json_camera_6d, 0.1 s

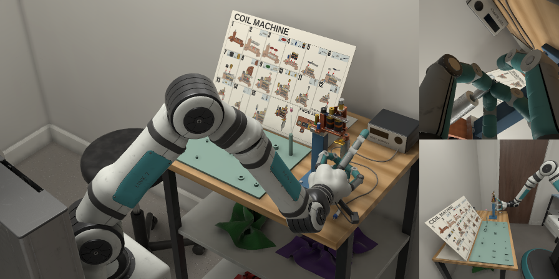R 336 62 1700, 49 -44 75, -87 -31 38, 4, tips 0 -9 131, 28 -9 147, 5 8 132, -6 11 132, -112 -36 130. Base. Camera 1162, -6 -80 -59
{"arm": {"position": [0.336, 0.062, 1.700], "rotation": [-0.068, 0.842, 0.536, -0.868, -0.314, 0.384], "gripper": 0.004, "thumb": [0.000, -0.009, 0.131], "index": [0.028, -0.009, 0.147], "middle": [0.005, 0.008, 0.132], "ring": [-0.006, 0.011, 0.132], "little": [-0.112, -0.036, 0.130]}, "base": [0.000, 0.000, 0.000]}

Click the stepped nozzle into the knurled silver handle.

{"arm": {"position": [0.336, 0.060, 1.698], "rotation": [-0.068, 0.842, 0.536, -0.868, -0.314, 0.384], "gripper": 0.000, "thumb": [0.000, 0.002, 0.121], "index": [0.027, -0.009, 0.147], "middle": [0.003, 0.004, 0.129], "ring": [-0.002, 0.002, 0.125], "little": [-0.112, -0.036, 0.129]}, "base": [0.000, 0.000, 0.000]}
